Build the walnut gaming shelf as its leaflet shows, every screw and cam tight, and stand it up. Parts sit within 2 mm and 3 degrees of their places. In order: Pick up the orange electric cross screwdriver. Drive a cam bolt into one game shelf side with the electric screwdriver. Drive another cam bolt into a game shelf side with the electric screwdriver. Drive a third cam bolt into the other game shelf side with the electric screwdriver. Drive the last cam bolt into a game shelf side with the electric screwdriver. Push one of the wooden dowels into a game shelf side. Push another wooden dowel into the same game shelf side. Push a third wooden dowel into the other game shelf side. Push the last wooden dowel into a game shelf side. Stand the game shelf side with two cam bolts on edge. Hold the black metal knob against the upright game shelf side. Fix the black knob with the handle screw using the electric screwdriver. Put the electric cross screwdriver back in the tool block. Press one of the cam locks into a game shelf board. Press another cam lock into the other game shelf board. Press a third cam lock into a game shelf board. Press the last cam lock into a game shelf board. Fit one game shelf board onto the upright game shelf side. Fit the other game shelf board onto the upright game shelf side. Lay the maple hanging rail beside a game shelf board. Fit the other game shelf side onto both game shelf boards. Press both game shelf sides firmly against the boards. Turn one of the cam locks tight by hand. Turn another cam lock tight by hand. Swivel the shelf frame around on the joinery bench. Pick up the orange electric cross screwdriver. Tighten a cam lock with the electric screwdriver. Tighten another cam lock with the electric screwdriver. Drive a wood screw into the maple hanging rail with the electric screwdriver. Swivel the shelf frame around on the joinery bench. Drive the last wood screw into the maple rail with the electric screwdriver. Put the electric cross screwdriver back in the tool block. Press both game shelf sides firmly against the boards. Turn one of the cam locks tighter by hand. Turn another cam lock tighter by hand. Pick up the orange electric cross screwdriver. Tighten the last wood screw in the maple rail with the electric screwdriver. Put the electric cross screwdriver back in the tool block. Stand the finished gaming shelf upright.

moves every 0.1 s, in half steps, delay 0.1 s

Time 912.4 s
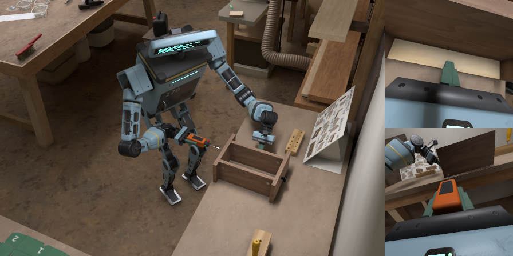C542 R491877640588499453453500412042e401852606 L570872600473580446411501546000e562848699

hold
L499550498
L499552498
L499554498
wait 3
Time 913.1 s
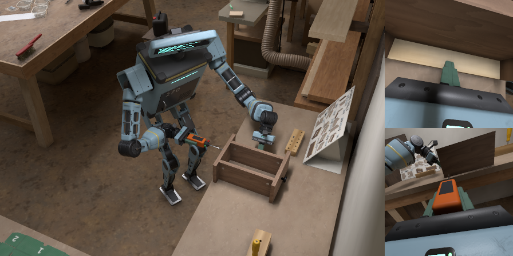C542 R491877640588499453453500412042e401852606 L570872600473580446411502546000e562848700

hold
L499552498
L499548498
L499540498
L499532498
L498524500
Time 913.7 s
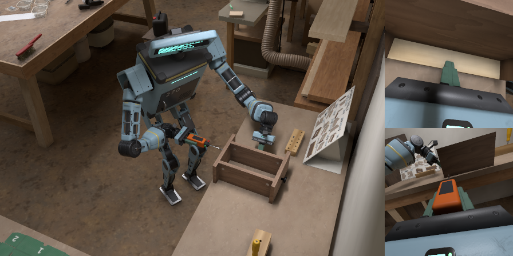C542 R491877639588499453453500412042e401852606 L570873600473580447411501546000e562848699

L498516500
L498510500
L498500500
L498490500
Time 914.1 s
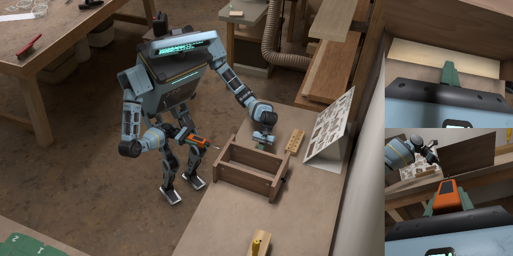C542 R492877639588499453453500412042e401852606 L570873600474581448411500546000e562848699

L498476500
L500466500
L500466498
L500474500
